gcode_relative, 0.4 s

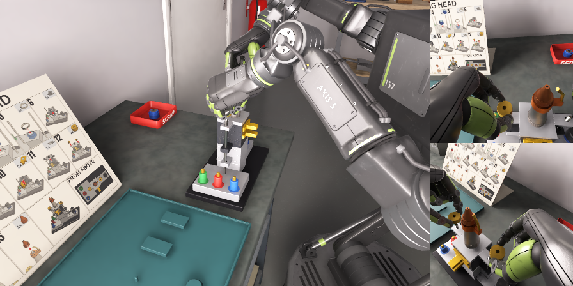R 455 -103 221, 6 47 -88, 99 -12 0, 10, tips 15 29 124, 15 64 125, 7 45 63, -10 42 56, -22 42 50. L 513 6 207, -8 -47 -88, -99 14 1, 10, tips 15 -30 124, 15 -65 125, 6 -45 63, -10 -42 56, -22 -41 51. Base. Camera 632 605 507, -13 -84 -53, -99 15 1

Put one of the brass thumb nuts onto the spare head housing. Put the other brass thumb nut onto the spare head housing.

T1 G91 G1 X0.6 Y8.4 Z-9.4 A-0.2 B0.0 C-0.4 S0.0
T2 G91 G1 X-0.5 Y-0.6 Z-0.3 A0.2 B-0.3 C-0.2 S0.0
